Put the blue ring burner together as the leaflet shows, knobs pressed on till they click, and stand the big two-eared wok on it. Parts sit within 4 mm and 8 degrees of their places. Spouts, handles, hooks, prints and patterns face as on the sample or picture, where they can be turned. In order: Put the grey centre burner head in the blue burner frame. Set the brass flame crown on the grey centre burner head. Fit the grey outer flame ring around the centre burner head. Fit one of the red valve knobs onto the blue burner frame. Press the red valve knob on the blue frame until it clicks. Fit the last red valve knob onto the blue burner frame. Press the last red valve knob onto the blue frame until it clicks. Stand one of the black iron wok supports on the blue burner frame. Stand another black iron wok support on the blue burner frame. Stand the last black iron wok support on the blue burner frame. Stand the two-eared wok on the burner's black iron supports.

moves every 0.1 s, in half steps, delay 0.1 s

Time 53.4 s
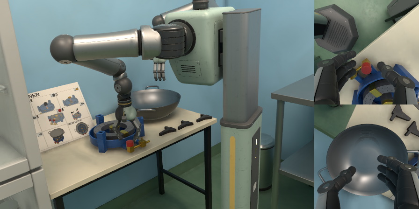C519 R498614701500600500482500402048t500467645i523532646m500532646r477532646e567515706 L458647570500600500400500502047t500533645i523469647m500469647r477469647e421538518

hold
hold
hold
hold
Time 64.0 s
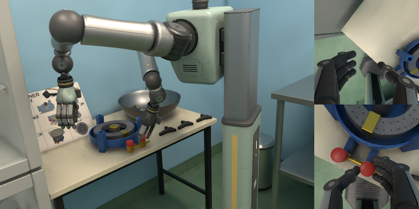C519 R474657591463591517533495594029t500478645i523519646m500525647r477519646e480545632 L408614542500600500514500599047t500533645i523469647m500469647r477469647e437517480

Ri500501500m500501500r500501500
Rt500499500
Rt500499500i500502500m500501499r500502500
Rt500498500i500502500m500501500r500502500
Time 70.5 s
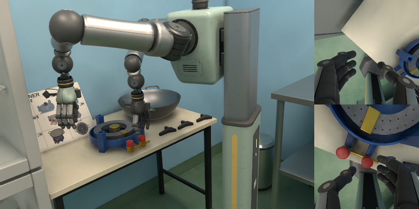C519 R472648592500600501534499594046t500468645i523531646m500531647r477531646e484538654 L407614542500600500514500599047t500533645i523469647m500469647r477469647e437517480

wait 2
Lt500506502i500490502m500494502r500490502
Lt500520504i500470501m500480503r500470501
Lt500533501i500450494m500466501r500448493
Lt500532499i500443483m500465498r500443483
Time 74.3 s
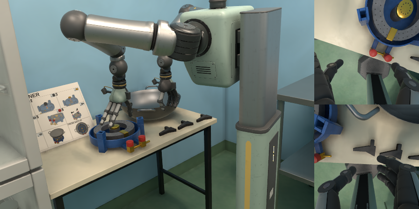C519 R507634632501600501567499574046t500468645i523531646m500531647r477531646e542526682 L454628580496600505555499583106t500565646i523398630m500442647r477400632e434519514

R544468607500518500500e609476539 L586532582506524504500t500499500m500496500
R543468605500518500500 L585534580506524504500t500499500i500498498
R543466604502518499500 L582536579504522505500i500498498e538526618
R543466604502518499500 L582542579504522505500
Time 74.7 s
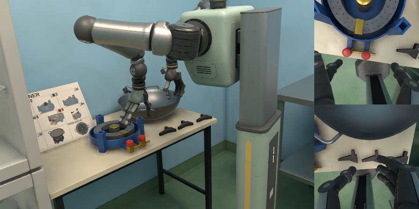C519 R516627656500600501576499564046t500468645i523531646m500531647r477531646e567521692 L473636598493599508569499572108t500564645i523401633m500438647r477398629e438525540

R542466606500518500500 L580546578504522505500
R542466606500518500500 L578554574503522503500i500498498
R543466604502518499500e573498498 L574560569504522505500
R540468598502516499500e559494495 L570562564504522505500
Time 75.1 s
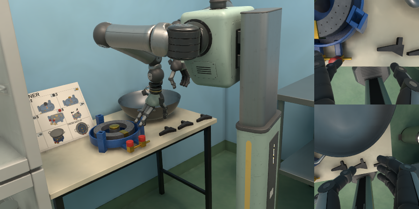C519 R525620680500600501584499553046t500468645i523531646m500531647r477531646e590521694 L490647616492599511580500560108t500564645i523403634m500438647r477397629e449533563

R535468591502516499500e548498495 L564558560504520505500i500497498
R527476567502512499500e529504497 L547542546503516503500
R517484541502508499500 L530526526502510504500i500496497
R507492517 L513512510i500495496
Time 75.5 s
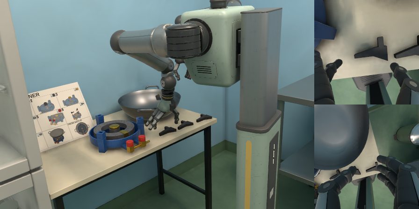C519 R533615698501600501590499545046t500468645i523531646m500531647r477531646e602521693 L502658628490599514587502549108t500563645i523401633m500438647r477397629e462543578

hold
L499498498502500499500
hold
R501498497 L501498497
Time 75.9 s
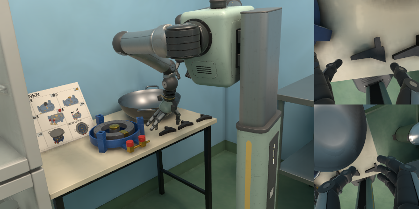C519 R533614700501600501590498544046t500468645i523531646m500531647r477531646e602521693 L503659629490598515588502548108t500563645i523398629m500438647r477397629e464545580

hold
R500496496 L500498496
hold
hold
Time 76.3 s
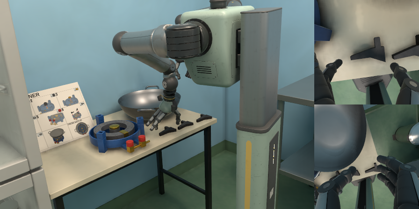C519 R533614700501600501590498544046t500468645i523531646m500531647r477531646e602521693 L503659628490598515588502548108t500563645i523397629m500438647r477397629e464545579

R498498496
hold
hold
L498510501e498520496
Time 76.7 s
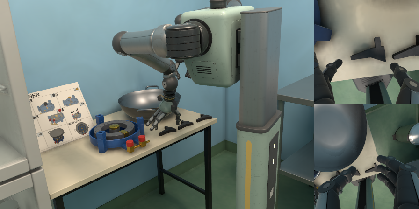C519 R532614699501600501590498544046t500468645i523531646m500531647r477531646e602521693 L503659628490598515588502548108t500563645i523397629m500438647r477397629e464545579

L498522505e500540494
L498532505500498500500e502542495
L499534503
L500532500
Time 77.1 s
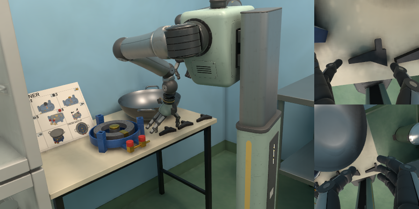C519 R532614699501600502590498544046t500468645i523531646m500531647r477531646e602521693 L503665629490598514588502548108t500563645i523397629m500438647r477397629e464551578

L502524499e502530495
L501514497
L500508496
L501506497498500501500
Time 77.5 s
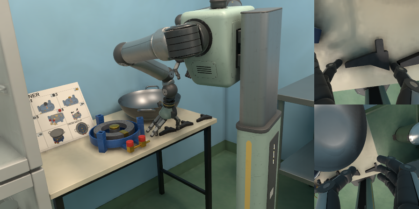C519 R533614699501600502590498544046t500468645i523531646m500531647r477531646e602521693 L503668630491598515587501549109t500564645i523397629m500438647r477397629e464556577

hold
hold
L500500496
L500498496t500499500m500501500
Lt500495500m500504500
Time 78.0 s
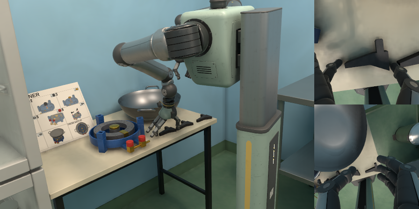C519 R532614699501600501590498544046t500468645i523531646m500531647r477531646e602521693 L503669630492599515587500549109t500564645i523397629m500438647r477397629e464556577

L501498497
Lm500504500
L498498496t500496500m500504500
Lm500504500
